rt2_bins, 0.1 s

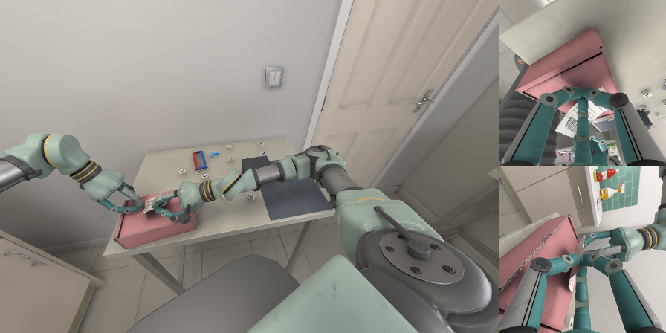R 493 32 985, 42 86 -28, 70 -11 70, 0, tips 0 -13 144, 6 1 145, -5 1 146. L 563 99 952, -16 -31 -94, 97 -23 -9, 3, tips 0 9 146, 8 -4 146, -8 -5 147. Base. Camera 98 -44 1405, 63 -40 -67, -53 -85 0

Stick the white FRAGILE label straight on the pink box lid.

0 128 128 128 128 128 128 245 128 129 127 128 128 128 128 128 128 128 128 126 128 128 128 250 128 128 128 128 128 128 128 128 128 128 128 128
